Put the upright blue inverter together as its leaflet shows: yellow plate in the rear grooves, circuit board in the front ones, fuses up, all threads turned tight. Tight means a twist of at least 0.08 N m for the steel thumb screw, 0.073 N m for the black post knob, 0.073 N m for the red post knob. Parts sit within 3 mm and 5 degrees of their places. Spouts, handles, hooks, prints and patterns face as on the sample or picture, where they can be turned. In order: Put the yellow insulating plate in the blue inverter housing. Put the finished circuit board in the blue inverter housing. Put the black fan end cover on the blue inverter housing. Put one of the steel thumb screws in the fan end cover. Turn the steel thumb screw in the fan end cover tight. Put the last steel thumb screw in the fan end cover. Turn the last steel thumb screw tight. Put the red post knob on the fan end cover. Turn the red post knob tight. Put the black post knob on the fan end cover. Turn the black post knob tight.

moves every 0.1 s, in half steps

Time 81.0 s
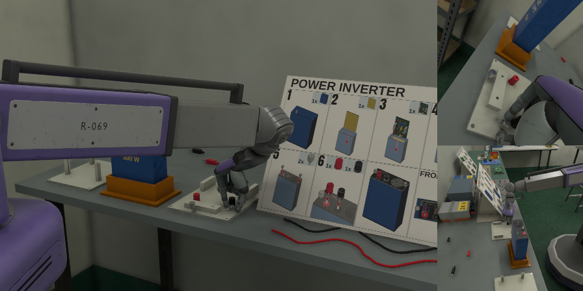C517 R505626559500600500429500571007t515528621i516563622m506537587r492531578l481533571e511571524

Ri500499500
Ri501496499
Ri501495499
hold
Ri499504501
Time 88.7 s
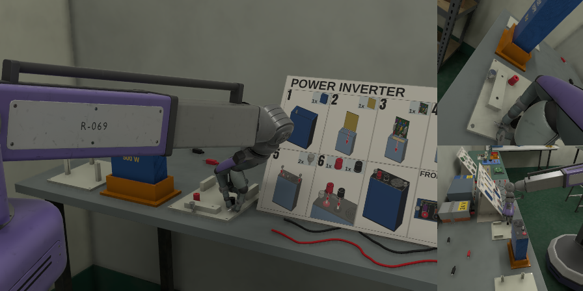C517 R505626559500600500430500571000t515530622i517551620m506534584r492531575l482532567e511570524

R502490494500512500500t501510497i501494498m501498496r500499496l502500496
R501488492500518500500t502511497i501494498m500499496r500499496l501499496
R499490492500526500500t501508498i501495498m500499496r500499496l501500497
R499494492500532500500i501497499m500499497r500499496l500500497
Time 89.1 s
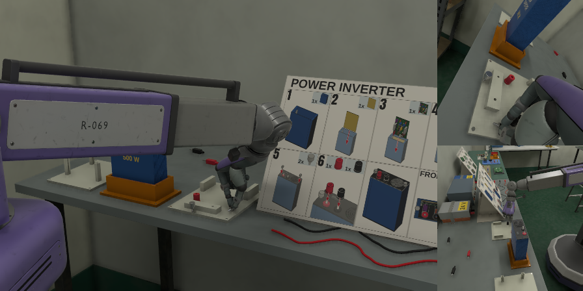C517 R505624558500600500439500579000t515536621i518547618m507533579r492529571l483531562e509569520

R497496492502536500500t501507498i501496498m500499496r500499496
R497498492502536500500t501508498r500499496l500500497
R498498494500522500500i500496498m500500497r500500496
R500498498500508500500m500500497l501500498
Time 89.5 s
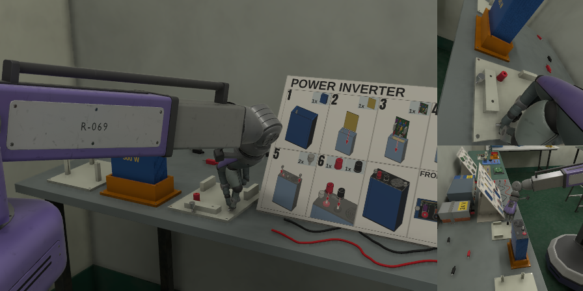C517 R504624557500600500458500591000t515538621i518548619m507532575r492528567l483531558e504568515

R500498500m500500497r500500497
Rt501504499i500497499m500500497r500500497
Rt501502500i500499500m500501500r499501499l500500502
R500496498m500501503r499501502l500500504
R500492498t501502499m500501504l500500502
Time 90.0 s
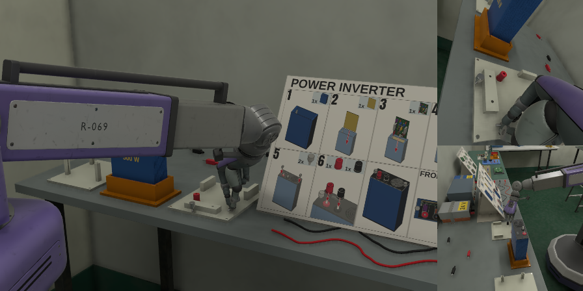C517 R505624557500600500458500591000t515538622i518549619m507533574r492529567l483531559e504568515

R502492500500492500500t501499499i500502500m500501505r500500503l500500502
R502494502500480500500t500493500i498511503m500502508r500502505l501499506
R502496504500470500500t500489501i497519504m500503510r500501506l500501506
R502496504500464500500t500489501i498517503m500503508l500501505
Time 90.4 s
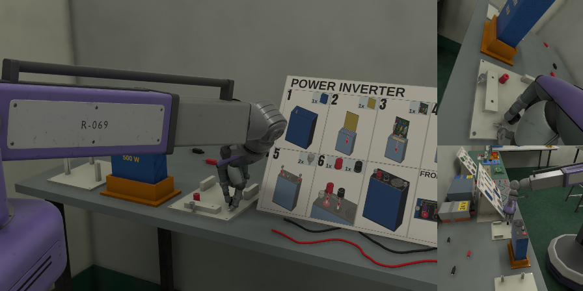C517 R505623558500600500445500583005t515530622i516564622m507535584r492530573l483531564e506567517

R502498504500466500500r499501503l500501503
R502498504500470500500r499501503l500500502
R502498502500478500500t500499500r500501503l500501502
R502498502500486500500l500501502
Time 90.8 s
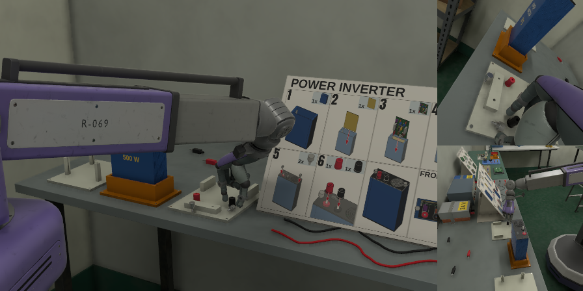C517 R505623558500600500430500571013t515525622i515570623m507536586r491531577l482532567e511567522

Rl500501504
Rr500500501
R498498498
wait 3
R500500498500498500500t500503500i500495499
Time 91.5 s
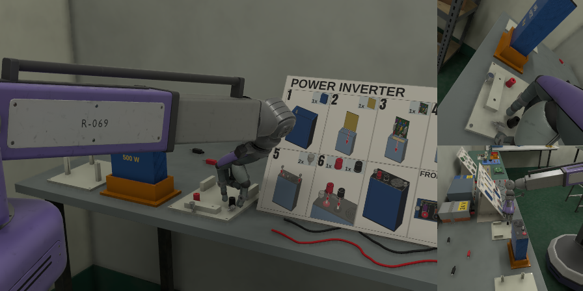C517 R505623558500600500429500571013t515525622i515570623m507536586r492532579l482532570e511567523

R500502498t500505500
R500504500498496498500t500505500
R500506500496496498500t500504499r500500499
R500508500496494496500t502517494i502485497m500499498r500499496l500500498
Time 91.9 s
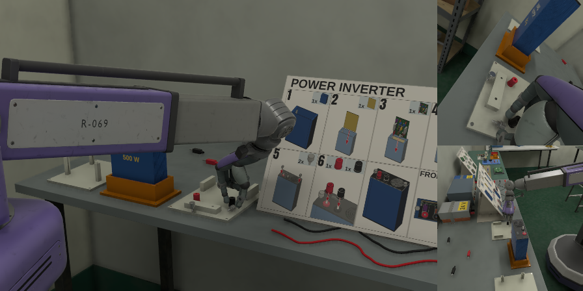C517 R505624559501600499427501569005t515530622i515565622m507536586r492532578l482532570e512568524

R500508500496494496500t500501500i500503501m500500501r500500499l500500501
R500508500498494496500i500504501
R500508500i499506501
R500506498
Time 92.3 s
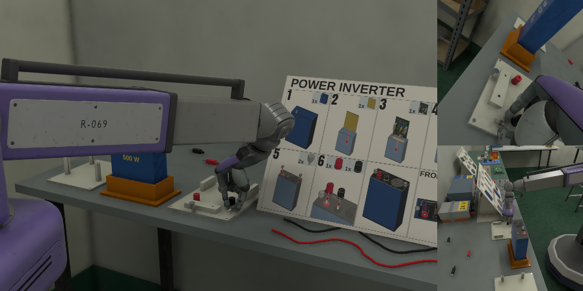C517 R506626559503600497425504566003t515532621i516564623m507536587r492532578l482532570e511569526

R500504498
hold
hold
R498500498
hold
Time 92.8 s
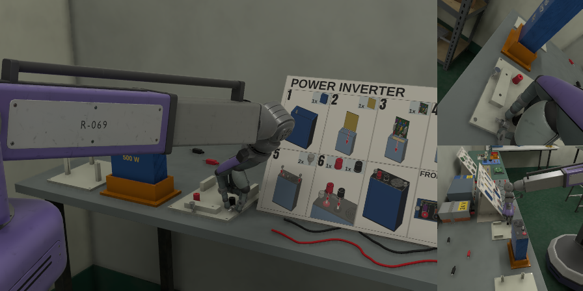C517 R506626559503600497425504566004t515531622i516564622m507536587r492532578l482532570e511570526

hold
R500500500
Ri500501500
hold
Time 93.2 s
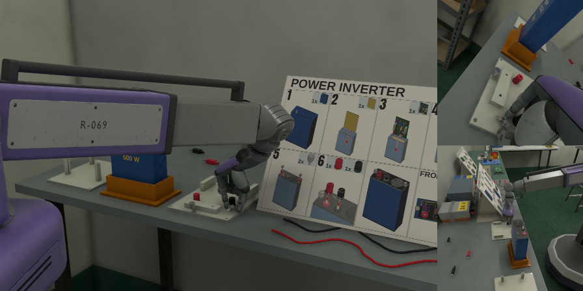C517 R505626559503600497425504566003t515531622i516563622m507536587r492532578l482532570e511570526

hold
hold
Rt500501500i499505501
Rt500504500i499502500
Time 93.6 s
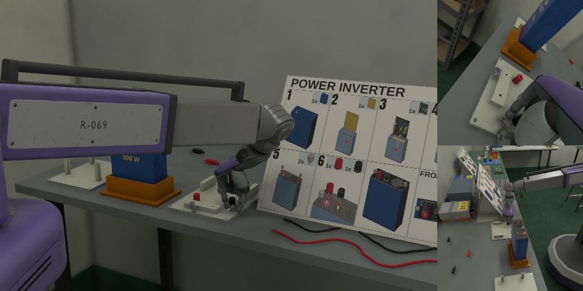C517 R506626559503600497425504566004t515531622i516564622m507536587r492532578l482532570e511570526

Ri500501500
Ri500499500
hold
hold
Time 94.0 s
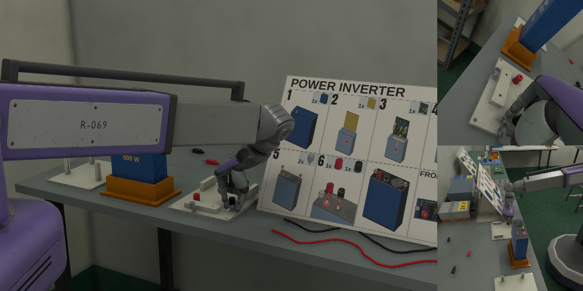C517 R506626559503600497425504566001t515535622i515564622m507536587r492532578l482532570e511570526

Ri500498499
Ri500499500
Rt502516493i503482495m500499498r500499498l501500499
Rt504532483i506467487m500498496r500499496l501499497
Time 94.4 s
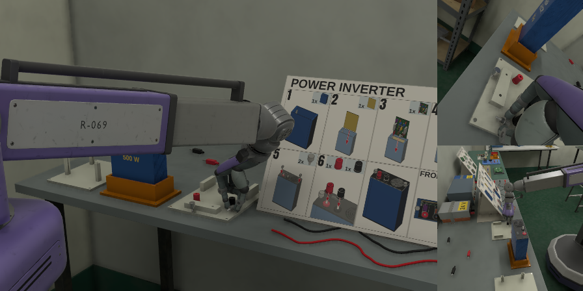C517 R506627559503600497425504566000t515537621i516561622m507536587r492532578l482532570e511570526

Rt507539474i509458477m500498496l502499496
Rt506536477i508462479m500498496r500499496l502499496
Rt505532482i506467484m500498496r500499496l502500496
Rt504525488i505475489m500498496r500499496l501499496
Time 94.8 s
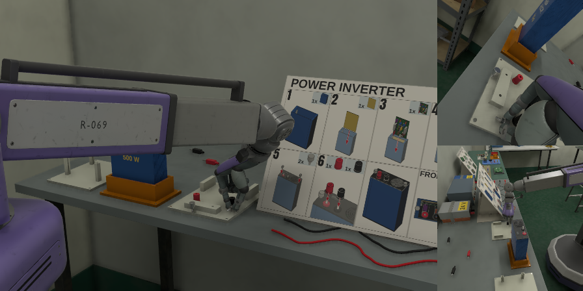C517 R506626559503600497425504566000t515538621i516558622m507534582r492530574l484531565e511570526

Rt503517493i503484494m500499496r500499496l501499496
Rt502512496i501489497m500499496r500499496l500499496
R500500498500504500500t502508498i501495499m500499496r500499496
R500498496500512500500t503517493i502485495m500499496r500499496l500501499
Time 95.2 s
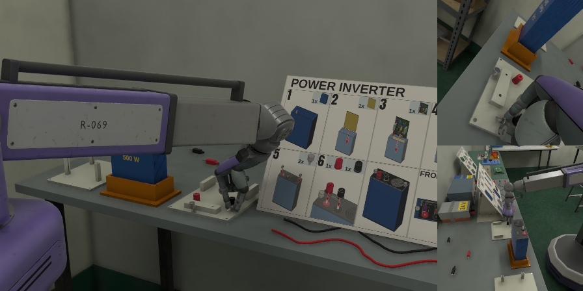C517 R506626559503600497426504567000t515537622i516559622m507533578r492529569l483529560e511570526

R497498492500522500500t504523489i504479492m500499496r500500496
R497498490500530500500t503516493i503485495m500499496l501501499
R495496490500534500500t502512495i502490497m500500496r500500496l500501499
R495496492500538500500t502508497i501494498l500501499
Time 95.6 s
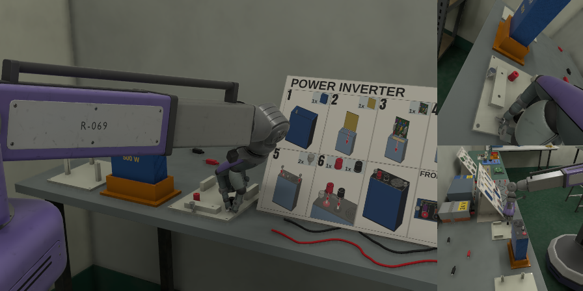C517 R505626557502600496440504580000t515538621i517559622m507532573r492529566l483531558e508569521

R495498492500538500500t502512495i501489497l500500501
R497498492500538500500t504525488i504475491m500501502r499501500l501500503
R497498492502538500500t506537476i508461479m500500502
R496498494502538500500m500500499r500500498l501500501
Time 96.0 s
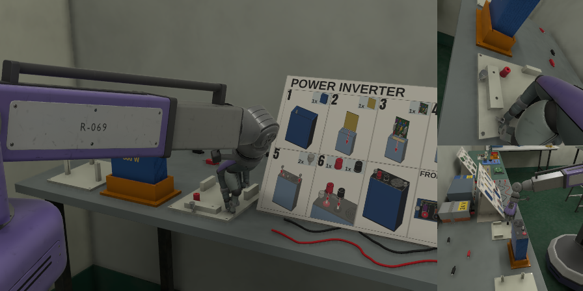C517 R504626556501600496463504593000t515539621i516558621m507533573r492529566l483531558e502569515

R495498492500536498500t505530483i506470486m500500497l500500498
R497508492500536498500t504516492i503484493m500500497r500499496
R497508492500538500500t502508497i501493497l500500498
R495508490500538500500t502501500i500499500l501500500
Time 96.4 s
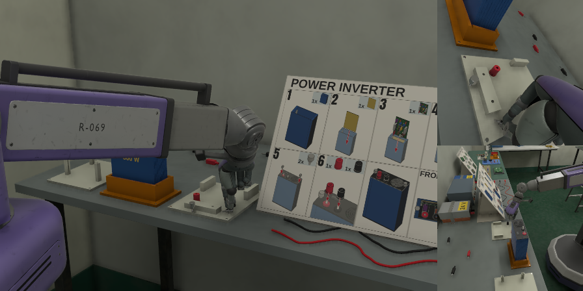C517 R504625555500600496488504599000t514544619i517554620m507533570r492528563l482531556e495568511

R495508490498538500500t502503500i501497499m500500501r499501500l501500502
R495506492498536500500t502503500i501497499m500500502l501500503
R497506492500538500500t501502501i500499500m500500504r500501502l501500504
R497508492500538500500t501501501i499500500m500501505r500501503l501500505
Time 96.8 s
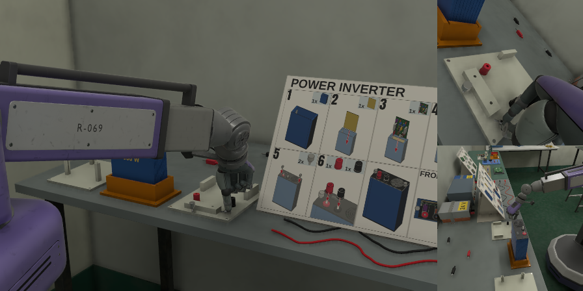C517 R503625554499600496515504599000t514544620i517555621m507533572r492529565l483531558e489568508

R495508492500538498500t501500501m500501506r500501504l501500506
R495508492498538498500t501499501i500499500m500501507r499500504l500501506
R497510492498534500500i500499500m500501507r499500504l500501505
R500510494498528500500i500501500m500501507l500501504
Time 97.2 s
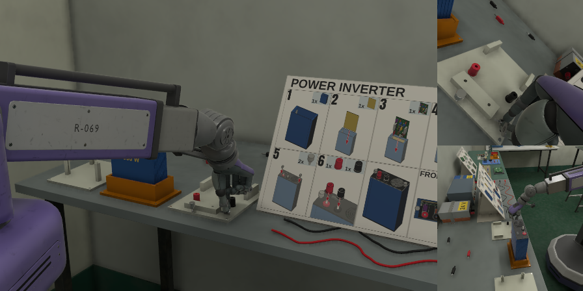C517 R502625552498600497539504592000t515541622i517555621m507534577r492530572l482531564e482568507

R500510498498520500500m500501506r500501502l500501503
Rt500501499m500501505r500501502l501501503
hold
Rm500501504r500500501
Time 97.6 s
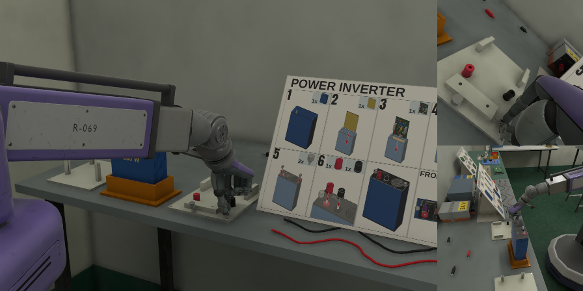C517 R502625552498600497548504588000t515540622i517555621m507535581r491531575l483532567e480568508

Rl500500502
R500500500500500500500
hold
hold
